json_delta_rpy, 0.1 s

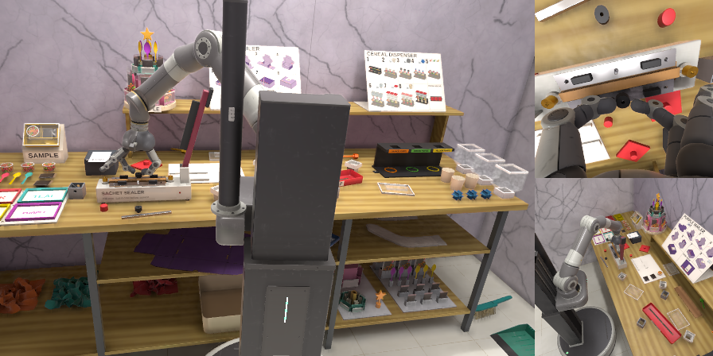R 475 505 93, 1 8 -100, 10 99 9, 21, tips 0 -24 158, 30 122 159, 0 21 160, -30 124 157. Base. Camera -1008 149 739, 91 -8 -40, -6 -100 7

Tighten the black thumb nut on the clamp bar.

{"arm": {"rotation": {"roll": 0.0, "pitch": 0.0, "yaw": -0.6}, "grip": 0.01, "thumb": {"thumb_x": 0.0, "thumb_y": 0.9, "thumb_z": 0.0}, "middle": {"middle_x": 0.0, "middle_y": -1.1, "middle_z": 0.8}}}
